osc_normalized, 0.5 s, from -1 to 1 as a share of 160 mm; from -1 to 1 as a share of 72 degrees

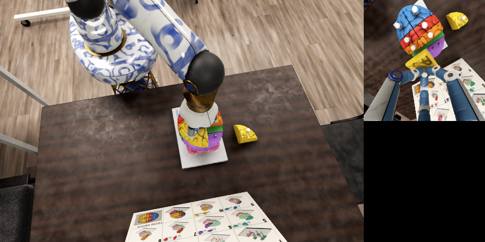R 510 220 1013, 0 -1 -100, 95 32 -1, 7, tips 0 -11 146, 10 5 146, -10 6 146. Base. Camera 709 138 1566, -38 8 -92, 27 96 -3

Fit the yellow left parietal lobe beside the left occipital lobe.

[0.006, 0.009, -0.223, 0.000, 0.001, 0.002, 1.00, 0.000, 0.000, 0.000, 0.000, 0.000, 0.000, 0.000, 0.000, 0.000, 0.000, 0.000, 0.000]
